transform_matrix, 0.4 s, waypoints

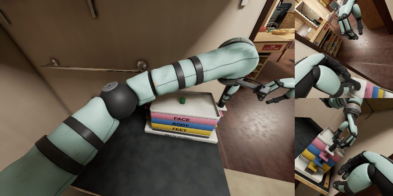R 623 -317 197, 5 34 -94, 21 91 35, 14, tips 13 26 105, 18 53 105, 3 53 105. L 595 -175 208, 2 0 -100, -82 57 -2, 11, tips 12 -27 104, 18 -49 105, 4 -52 105. Base. Head 14 24. Camera 234 20 486, 74 22 -64, 23 -97 -7
right matrix: -0.975 0.214 0.054 0.623 0.219 0.913 0.344 -0.317 0.024 0.347 -0.937 0.197; gripper: 0.014; thumb: 0.013 0.026 0.105; index: 0.018 0.053 0.105; middle: 0.003 0.053 0.105
left matrix: -0.574 -0.818 0.020 0.595 -0.818 0.575 -0.002 -0.175 -0.010 -0.017 -1.000 0.208; gripper: 0.011; thumb: 0.012 -0.027 0.104; index: 0.018 -0.049 0.105; middle: 0.004 -0.052 0.105
base: 0.000 0.000 0.000
head: 0.242 0.420

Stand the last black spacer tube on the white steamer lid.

right matrix: -0.975 0.214 0.054 0.623 0.219 0.914 0.342 -0.317 0.024 0.346 -0.938 0.197
left matrix: -0.574 -0.818 0.019 0.595 -0.818 0.575 -0.002 -0.176 -0.010 -0.017 -1.000 0.207; gripper: 0.014; thumb: 0.013 -0.025 0.104; index: 0.018 -0.050 0.105; middle: 0.004 -0.054 0.105
head: 0.240 0.422
